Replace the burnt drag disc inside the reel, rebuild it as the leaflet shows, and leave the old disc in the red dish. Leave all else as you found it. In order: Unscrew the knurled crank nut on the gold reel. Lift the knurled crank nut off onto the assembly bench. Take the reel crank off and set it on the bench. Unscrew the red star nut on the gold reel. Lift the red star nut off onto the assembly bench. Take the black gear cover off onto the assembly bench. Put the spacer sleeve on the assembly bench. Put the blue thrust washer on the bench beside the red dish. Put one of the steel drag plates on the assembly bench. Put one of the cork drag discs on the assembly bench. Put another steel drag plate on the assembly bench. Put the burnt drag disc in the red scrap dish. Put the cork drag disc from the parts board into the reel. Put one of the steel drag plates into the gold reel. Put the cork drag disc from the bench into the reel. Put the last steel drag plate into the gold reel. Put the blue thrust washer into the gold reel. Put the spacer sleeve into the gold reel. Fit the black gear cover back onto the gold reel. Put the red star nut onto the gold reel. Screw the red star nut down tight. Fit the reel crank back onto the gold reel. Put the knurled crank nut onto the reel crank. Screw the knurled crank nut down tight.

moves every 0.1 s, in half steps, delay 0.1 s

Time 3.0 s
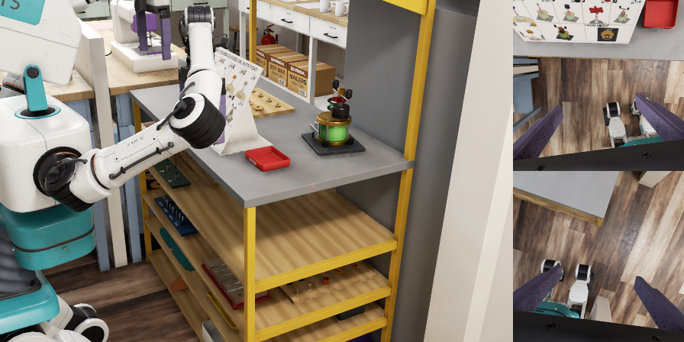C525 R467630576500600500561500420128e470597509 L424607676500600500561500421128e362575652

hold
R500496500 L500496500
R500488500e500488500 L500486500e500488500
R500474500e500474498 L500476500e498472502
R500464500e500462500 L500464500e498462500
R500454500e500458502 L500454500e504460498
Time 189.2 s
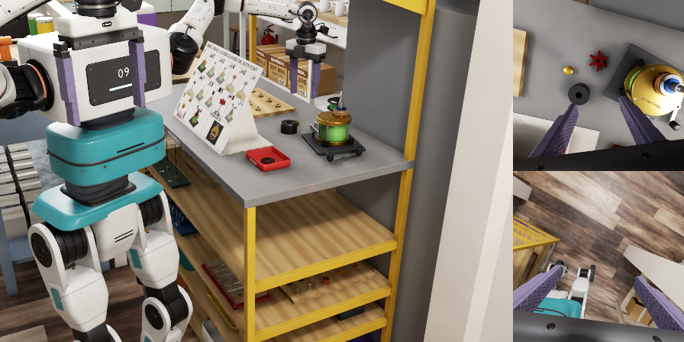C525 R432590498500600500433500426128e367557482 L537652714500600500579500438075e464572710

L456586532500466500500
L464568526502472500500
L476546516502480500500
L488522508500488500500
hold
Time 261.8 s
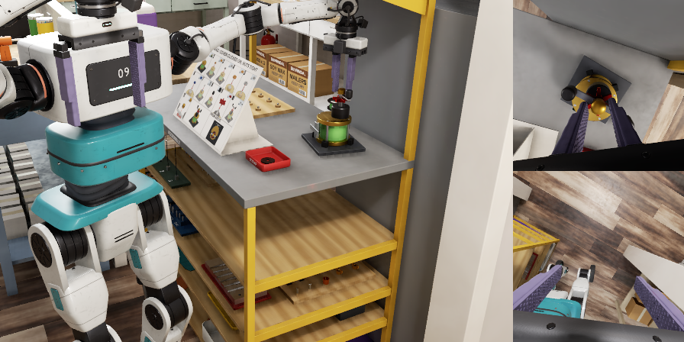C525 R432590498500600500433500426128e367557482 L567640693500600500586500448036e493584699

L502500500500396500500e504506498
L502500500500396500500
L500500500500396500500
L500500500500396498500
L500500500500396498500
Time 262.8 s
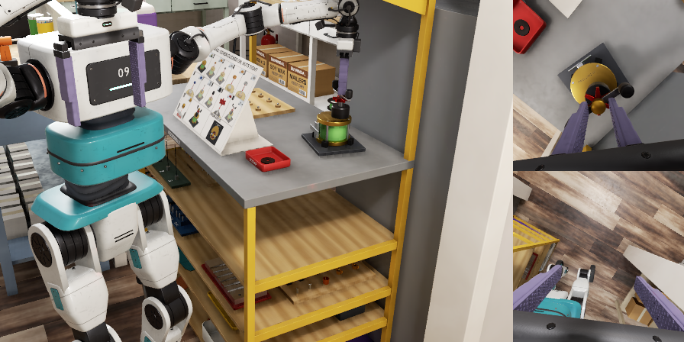C525 R432590498500600500433500426128e367557482 L567640693500600500510500600036e493585698

L500500500500396500500
L500500500500396500500
L500500500500396500500e500502500
L500498500500396500500
L500500500500396500500
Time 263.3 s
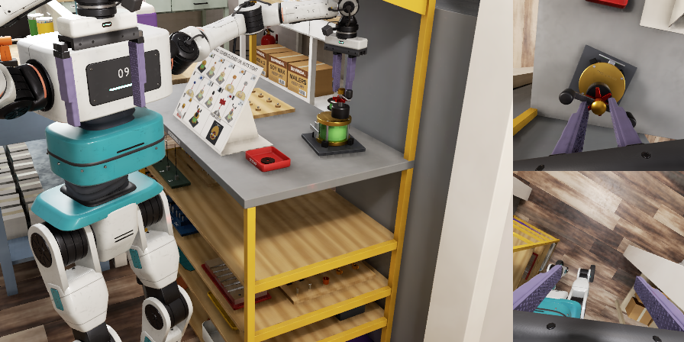C525 R432590497500600500433500426128e367557482 L567640693500600500421500561036e493584698

L500500500502396500500
L500500500502396500500
L500500502500396500500e496502502
L498500502500396500500
L500500500500402500500
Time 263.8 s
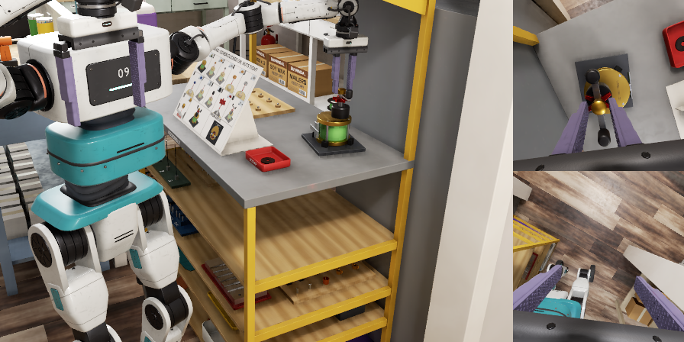C525 R432590498500600500433500426128e367557482 L567640693500600500406500466036e493584698

L500500500500440500500
hold
L498500500500498500500
L500500500500500500464
hold
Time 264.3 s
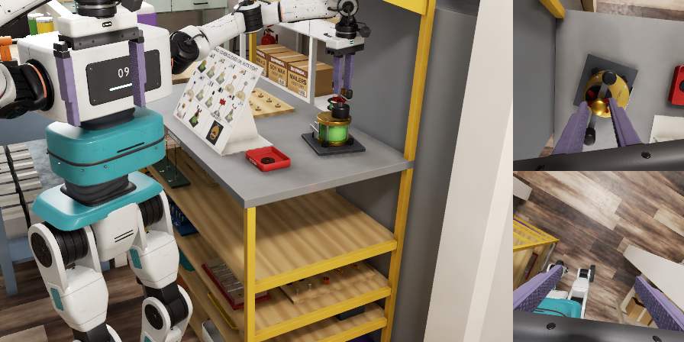C525 R432590498500600500433500426128e367557482 L567640693500600500425500434036e493583699

hold
hold
hold
hold
L500500500500508500500
L500500500500544500500
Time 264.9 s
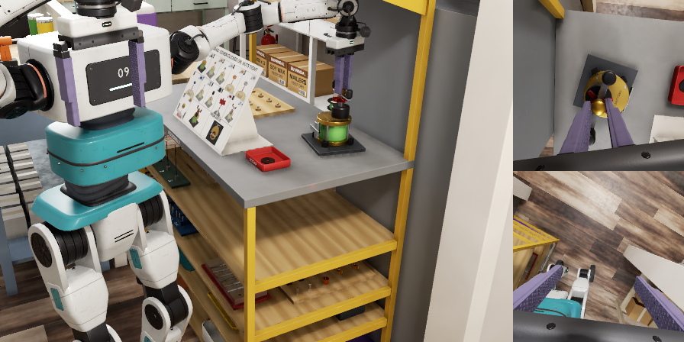C525 R432590498500600500433500426128e367557482 L567640693500600500424500435024e493583698

L500500500500582500500
L502500500500598500500
L502500500500600500500
L502500500500600500500
L502500500500600500500e502508500
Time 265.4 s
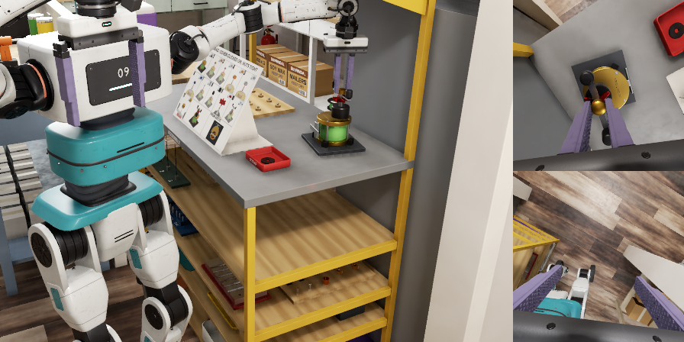C525 R432590498500600500433500426128e367557482 L567640693500600500400500501024e493583698

L502500500500602500500
L502500500500602500500
L502500500500600500500
L502500500500600500500
L502500500500602500500
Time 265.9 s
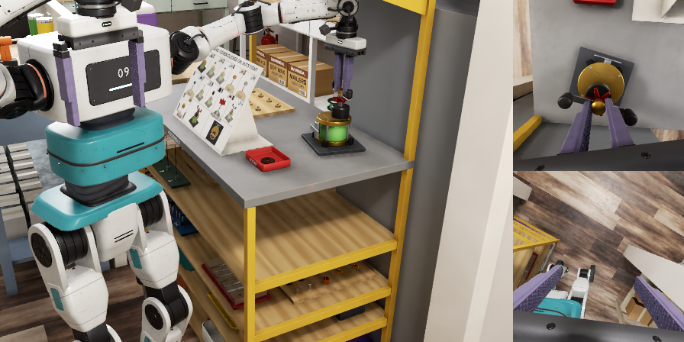C525 R432590498500600500433500426128e367557482 L567640693500600500453500588024e493584698

L502500500500602500500
L502500498500600500500
L502500498500600500500e502508500
L502500498500602500500
L500500498500602500500
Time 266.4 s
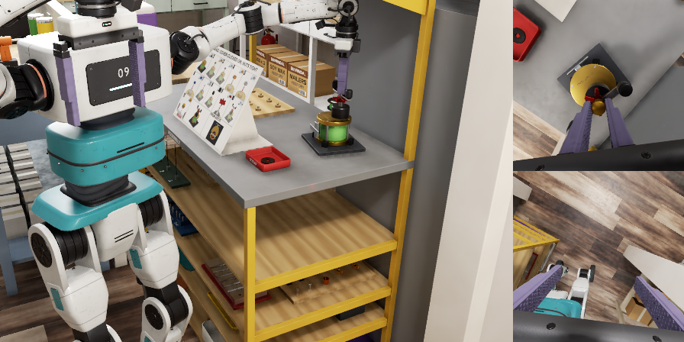C525 R432590498500600500433500426128e367557482 L567640693500600500537500593024e493584699

L500500498498600500500
L500500498498600500500
L500500498500602500500
L500500498500602500500
L500500498500602500500
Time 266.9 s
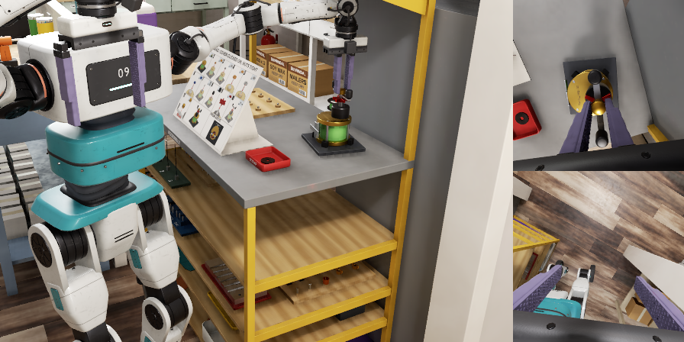C525 R432590498500600500433500426128e367557482 L567640693500600500598500521024e493584699

L500500498500602500500
L500500498500600502500e504510498
L500500498500600502500
L500500500500602500500
L500500500500596500500
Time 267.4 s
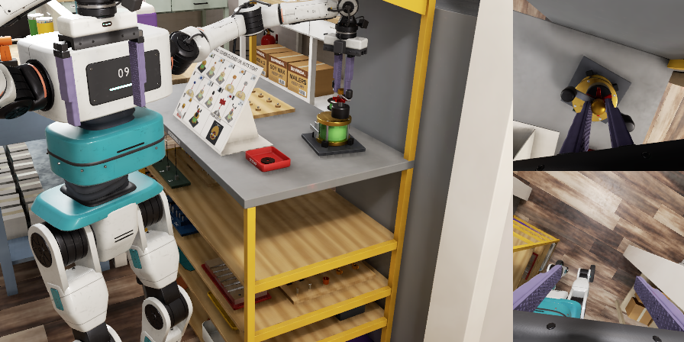C525 R432590498500600500433500426128e367557482 L567640693500600500573500431025e493585699

L500500500500560500500
L500500500500522500500
hold
hold
L500500500500502500515
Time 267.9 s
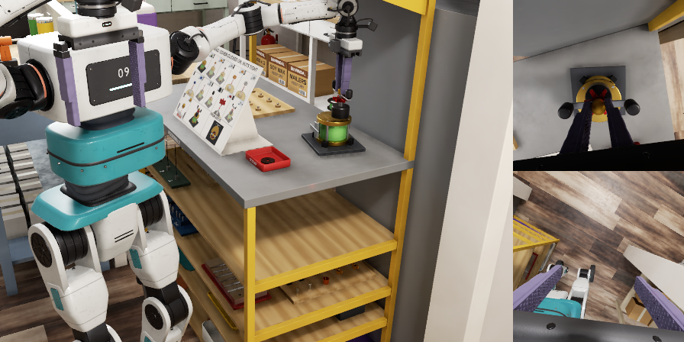C525 R432590498500600500433500426128e367557482 L567640693500600500535500406024e493585699

L500500500500502500512
hold
hold
L500492500
L500476500
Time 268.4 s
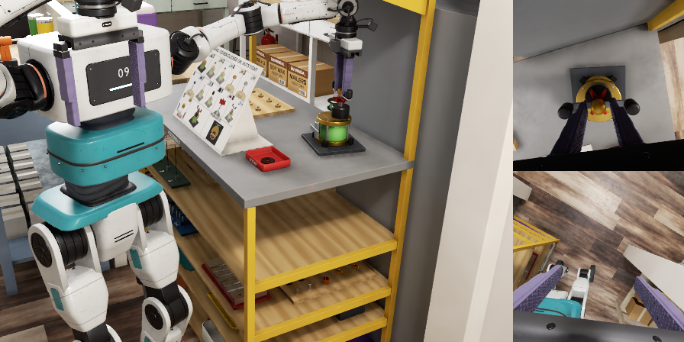C525 R432590498500600500433500426128e367557482 L567640693500600500534500406036e493585699

L500468500
L500472500
L482480496
L452490487
L424498481500500500540e426456539
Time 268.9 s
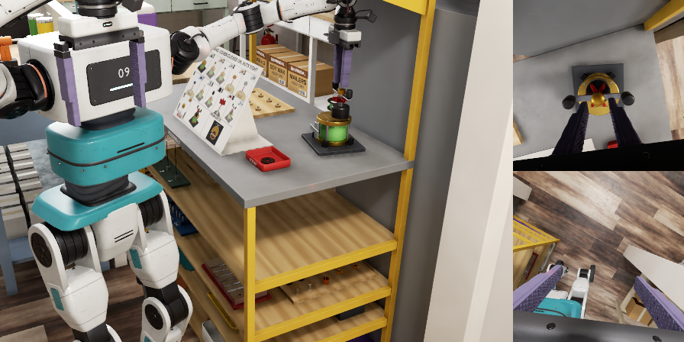C525 R432590498500600500433500426128e367557482 L562633692500600501534500406036e489581701

L406506477500500500540e412462541
L398516475498500502540
L396528475498500502540
L410532475498500502540
L432526481498498502540
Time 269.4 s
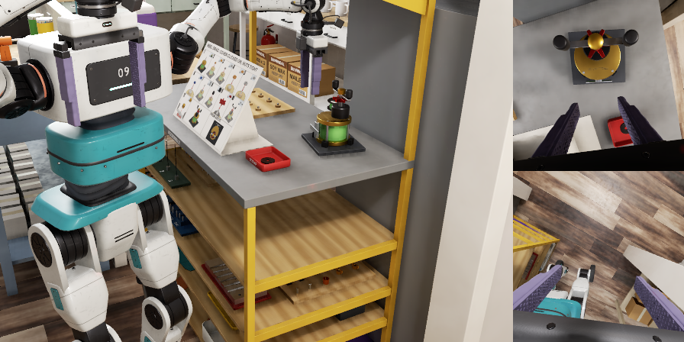C525 R432590498500600500433500426128e367557482 L536639685501600501534501406087e465572710

L458518490498500502540
L482508494498500502521
hold
hold
hold
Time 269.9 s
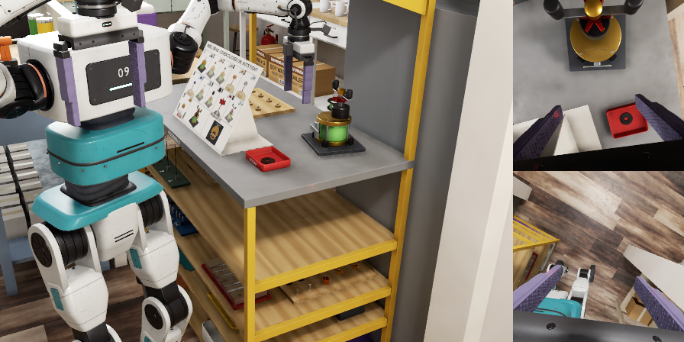C525 R432590498500600500433500426128e367557482 L531641684500600500534500406128e460572710

hold
hold
hold
hold
hold
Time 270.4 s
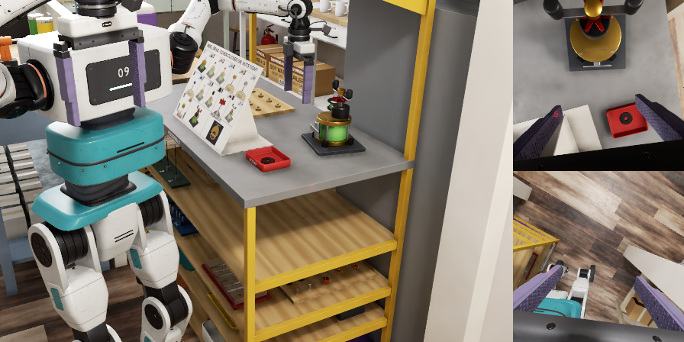C525 R432590498500600500433500426128e367557482 L531641684500600500534500406128e460572710

hold
hold
hold
hold
hold
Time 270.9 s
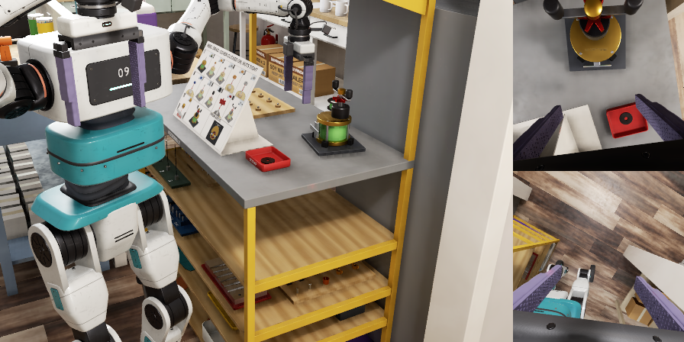C525 R432590498500600500433500426128e367557481 L531641684500600500534500406128e460572710

done
